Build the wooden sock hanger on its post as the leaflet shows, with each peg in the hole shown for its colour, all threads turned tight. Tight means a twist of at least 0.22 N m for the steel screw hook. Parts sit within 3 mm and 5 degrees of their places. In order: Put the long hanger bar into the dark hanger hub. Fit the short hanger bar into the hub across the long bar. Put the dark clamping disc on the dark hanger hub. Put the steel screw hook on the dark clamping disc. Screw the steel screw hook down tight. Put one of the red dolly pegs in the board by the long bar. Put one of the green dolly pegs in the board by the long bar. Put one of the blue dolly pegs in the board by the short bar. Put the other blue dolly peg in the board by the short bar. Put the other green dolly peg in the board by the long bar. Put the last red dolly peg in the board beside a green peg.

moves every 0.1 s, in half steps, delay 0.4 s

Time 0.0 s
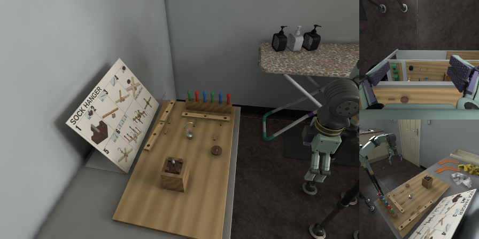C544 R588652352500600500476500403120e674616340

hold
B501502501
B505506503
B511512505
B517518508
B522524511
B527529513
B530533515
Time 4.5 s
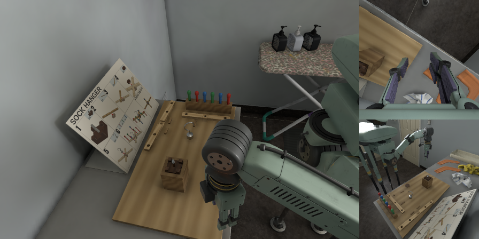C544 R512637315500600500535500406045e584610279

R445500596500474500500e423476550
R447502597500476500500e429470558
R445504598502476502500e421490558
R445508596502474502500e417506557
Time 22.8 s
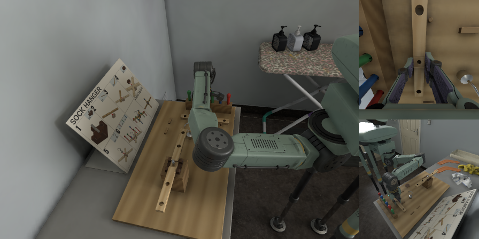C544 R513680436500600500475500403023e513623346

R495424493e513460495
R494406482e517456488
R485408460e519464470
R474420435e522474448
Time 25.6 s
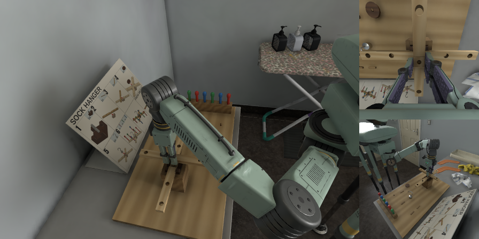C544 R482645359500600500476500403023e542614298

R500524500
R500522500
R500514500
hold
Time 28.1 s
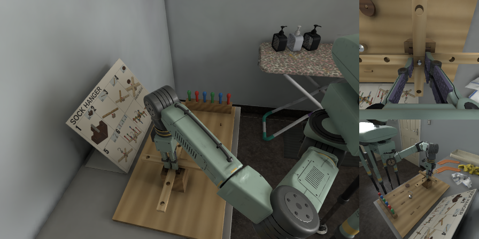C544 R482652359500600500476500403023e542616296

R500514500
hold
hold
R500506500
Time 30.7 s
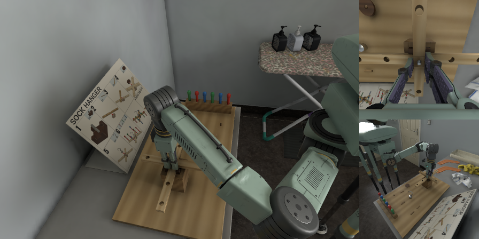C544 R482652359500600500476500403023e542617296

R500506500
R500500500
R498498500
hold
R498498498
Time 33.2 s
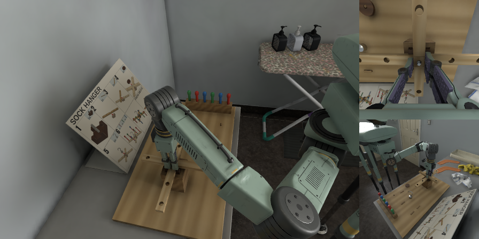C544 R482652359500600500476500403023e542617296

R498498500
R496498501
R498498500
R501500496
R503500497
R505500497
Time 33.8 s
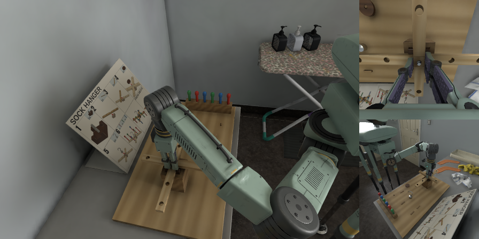C544 R482652359500600500477500403023e542617296

R504500501
R503500503
R503500505
R501500504
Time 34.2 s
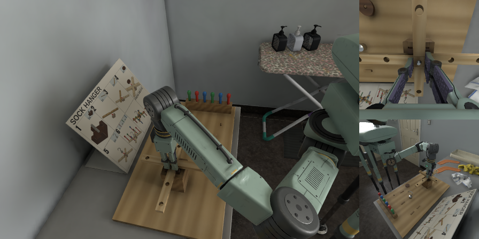C544 R482652358500600500476500403023e542617296

R499500504
R497500503
R496500501
R496500499
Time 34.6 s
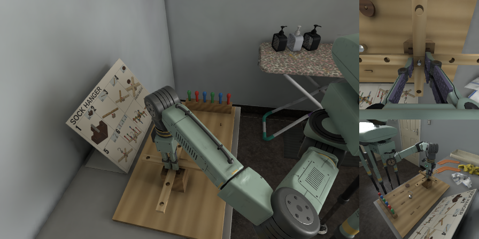C544 R483652358500600500477500403023e542617296

R498500498
R503500497
R502508498
R502514500
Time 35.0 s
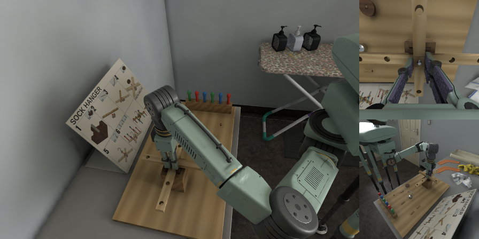C544 R482652359500600500476500403023e542617296

hold
hold
R500506500
R500500500
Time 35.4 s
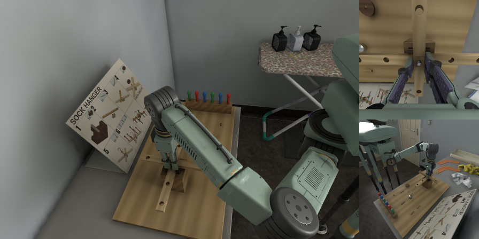C544 R482652359500600500477500403023e542617296

R498498502
R496498501e501492504
R497500497
R499500496
R503498497
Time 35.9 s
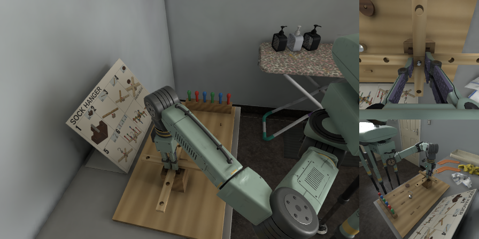C544 R482652359500600500477500403023e542617296

R507498497
R506500499
R505500503
R503502505
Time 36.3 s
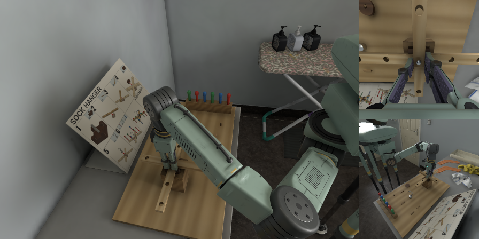C544 R482652358500600500476501403023e543616296

R501500506
R499500506
R497500505
R496500501
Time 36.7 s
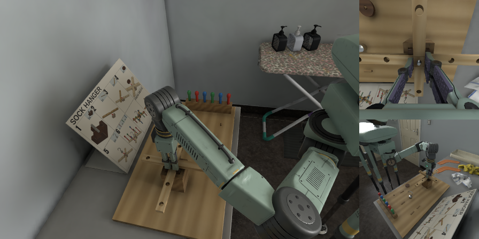C544 R483651358500600500477500403023e543616296

R496500499
R498500498
R503500497
R502508498
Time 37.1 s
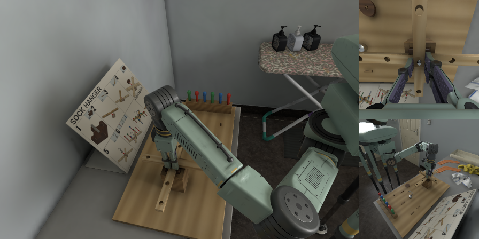C544 R483652359500600500477500403023e542616296

R502514500
hold
R500514500
hold
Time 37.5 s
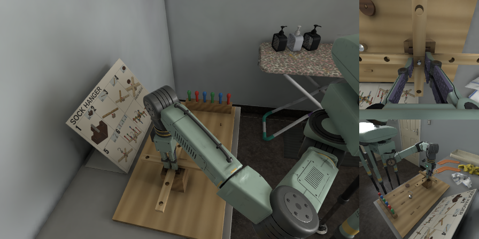C544 R482652359500600500476500403023e542616296

hold
R500502500500502500500
R500492500500504500500
R500490500500512500500
R500492500500520500500
R500498500500530500500e496502501
R500500500500532500500
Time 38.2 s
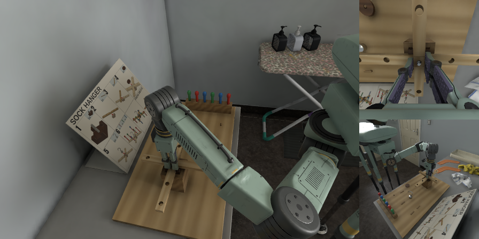C544 R482652359500600500476500403023e542617296

R500500500500532500500
R500500500500526500500
R500502500498518500500e500496502
R502504500498510500500e506488501
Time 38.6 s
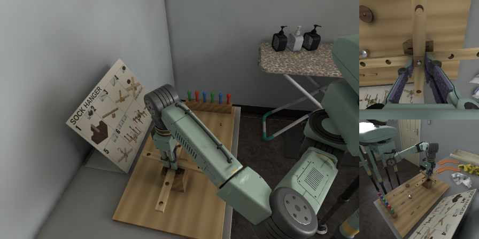C544 R482650359500600500463500407023e542617296

R502504500500504500500
R500502500
hold
hold
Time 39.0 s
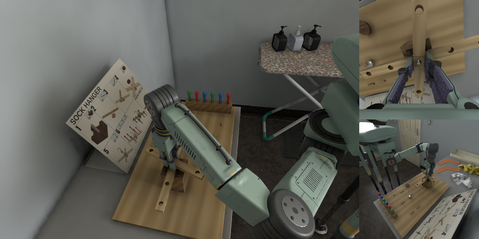C544 R482651359500600500445500416023e542617296

R500500500500500500515
hold
hold
hold
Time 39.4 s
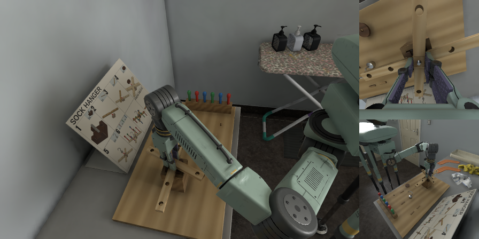C544 R483651359500600500445500417023e542618296

hold
hold
R493500505
R483498512
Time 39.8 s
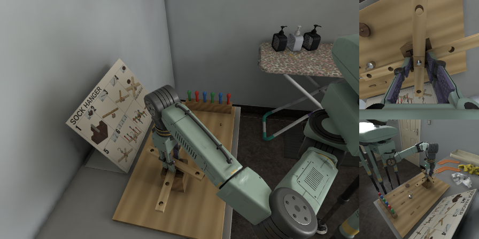C544 R483651359500600500445500417038e542618296

R471498520
R463498526e472492531
R464500524e474492531
R470500522
R480502514
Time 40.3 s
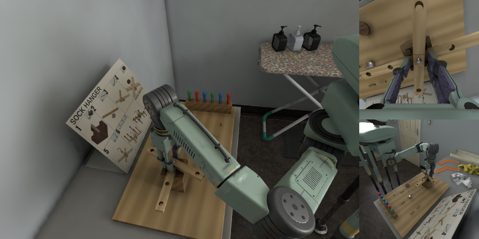C544 R481651360500600500445500417038e540617297

hold
hold
hold
R500500500500500500462
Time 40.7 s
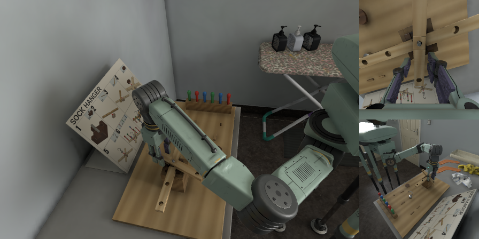C544 R473651365500600500445500417038e534616305

hold
hold
hold
hold
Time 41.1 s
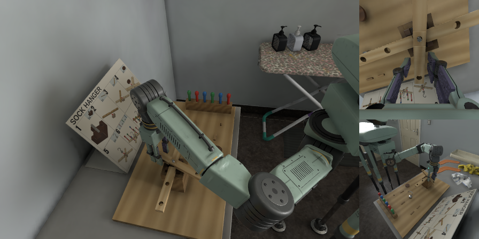C544 R473651365500600500445500417038e534616305

hold
hold
hold
hold
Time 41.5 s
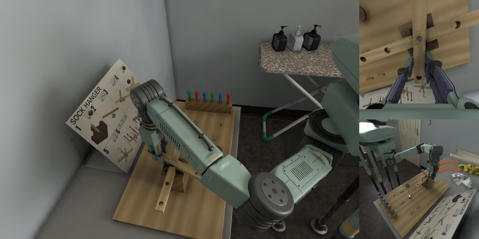C544 R473651365500600500445500417023e534616305

hold
R498498498500496500500
R497494497500490500500
R495496493500480500500
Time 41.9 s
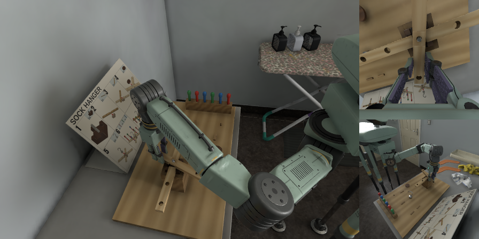C544 R473651365500600500445500417023e534616305

R494498490500474500500
R493500486500468500500
R495500487500466500500e509488496
R496500489500472500500
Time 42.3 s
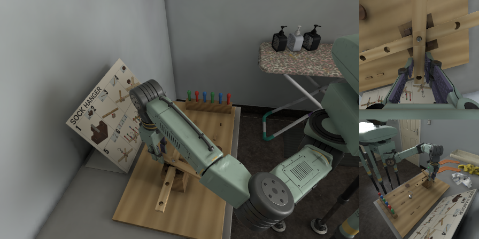C544 R472650365500600500447500415023e534616305

R497498493500482500500
R497500495500490500500
R498500498
hold
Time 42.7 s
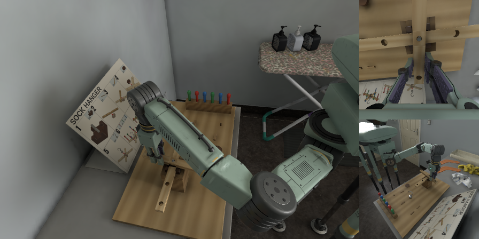C544 R471650362500600500470500405023e536614304

hold
R500506502
R500510502
R500514500
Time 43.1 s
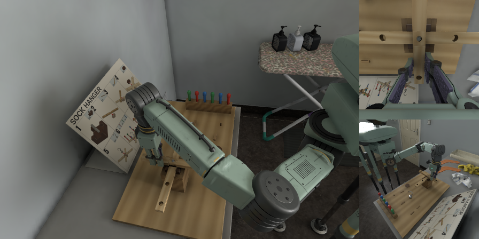C544 R471650361500600500476500403023e536614304

R500514500
R500510500
hold
hold
hold
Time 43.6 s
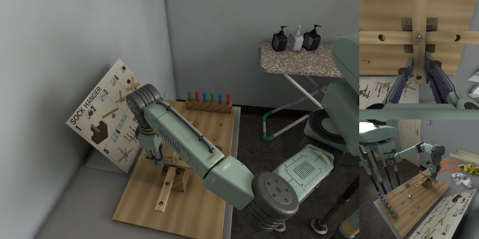C544 R471652362500600500476500403023e536615303

R500504500
R500508500
R500508500
hold
hold
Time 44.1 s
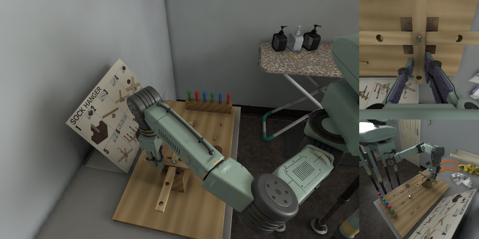C544 R471653362500600500476500403023e535616303

R500502500500500500515
hold
hold
hold
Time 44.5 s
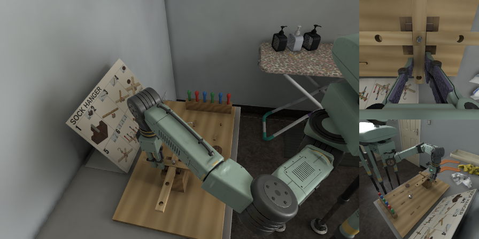C544 R471654362500600500476500403023e535616303

hold
hold
hold
hold
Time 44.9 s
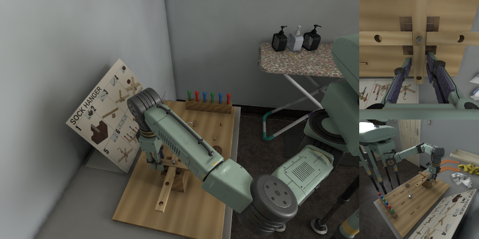C544 R471655362500600500476500403037e535617303

R500480500
R504458501500500500526
R520440511500496500500e510464510
R540440522500494500500e517460506
R566462534500490500500e524468495
R583492542500488500500e526482485
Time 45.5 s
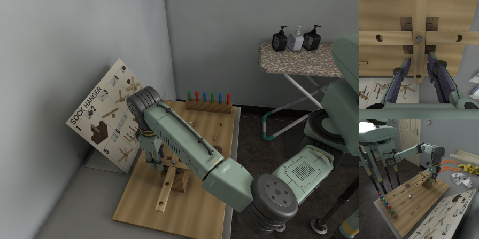C544 R471652362500600500476500403038e535616303

R592512546500486500500e524488483
R594518548500486498500e522488485
R592522548500488498500e519488490
R592528548500488498500e512494492
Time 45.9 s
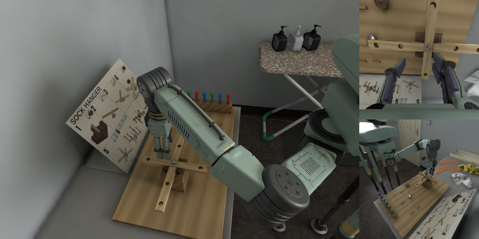C544 R483643368499600500482500402064e540608303

R592532548500486498500e493518494
R586534544502486498500e488522497
R575546540502490498500e492514500
R562556533500492498500e482524500
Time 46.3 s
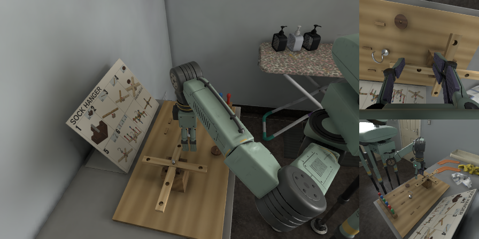C544 R500646377499600499490499400064e544606301

R546566523500494498500e469548499
R527570515
R513560507502498498500
R505544503
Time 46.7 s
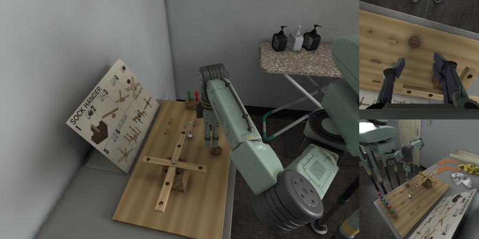C544 R519656387499600499500499400064e542609301

R502526500
hold
hold
hold
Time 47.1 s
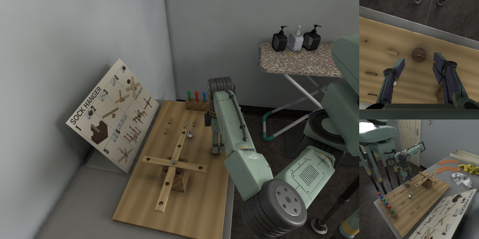C544 R522668389500600500502500400064e538616300

R498514500500500500492
R496530501
R498536502
R500530502
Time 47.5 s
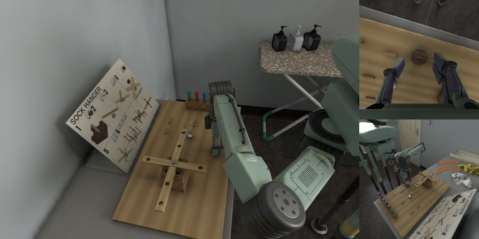C544 R523670389500600500502500400064e538618300

R500516500
hold
R500500500
R500500500500500500460
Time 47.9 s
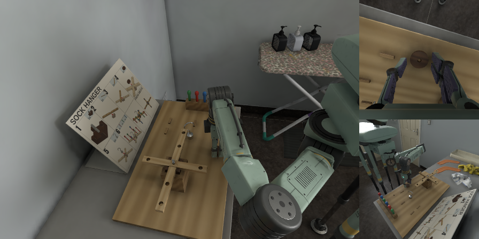C544 R522676389500600500502500400056e537620300

R500500500498500500460
R500500500498500500460
R500500500500500500460
R500500500500500500460
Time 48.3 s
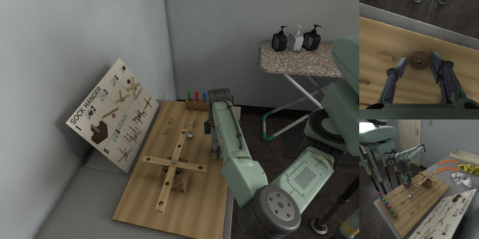C544 R522677389500600500502500400054e537621300

R500500500500500500490
R500500500500500500490
R500500500500500500490
hold
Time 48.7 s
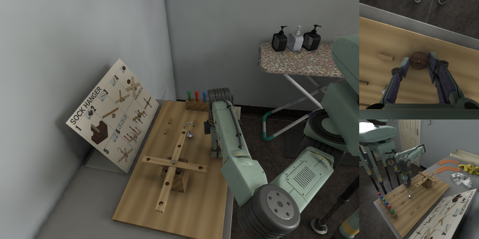C544 R522677389500600500502500400042e536621300

hold
hold
hold
R500478500
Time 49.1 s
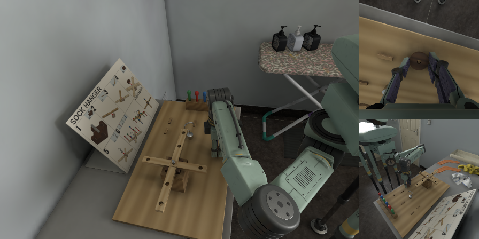C544 R522677389500600500502500400041e536621300

R498452500e511474498
R490424491500498500500
R477412482500496500500
R458414468500492500500
R438422455500488500500
R427438444500486500500
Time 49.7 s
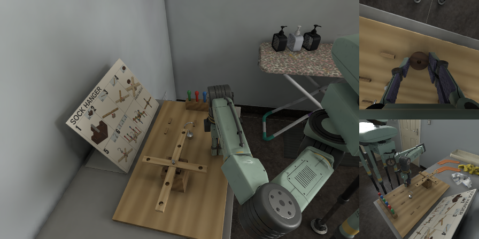C544 R522670389500600500502500400041e538616300

R418450438500484500500e516488491
R415460433498484500500
R413468433498484502500
R413476433498484502500
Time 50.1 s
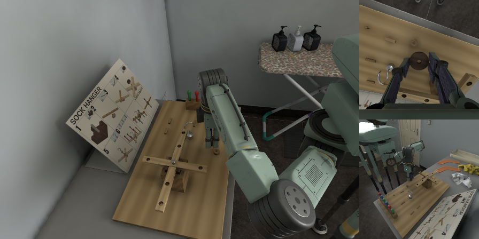C544 R514655383500600500507500400041e541613299

R422486439500484502500
R439498453500488502500e498502502
R460508468498492502500e500500502
R479508485
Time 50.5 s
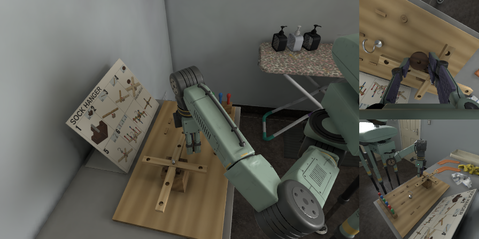C544 R494644367501600500520500402041e543612297

R493504496
hold
hold
R500510498
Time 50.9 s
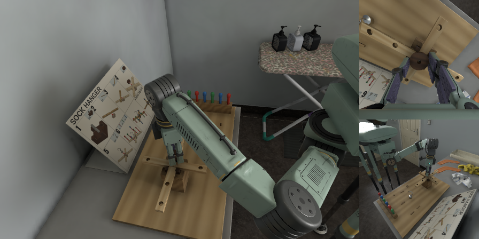C544 R484644359501600500527500404041e543613298

R500518498
R500524500
R500524500
R500526500
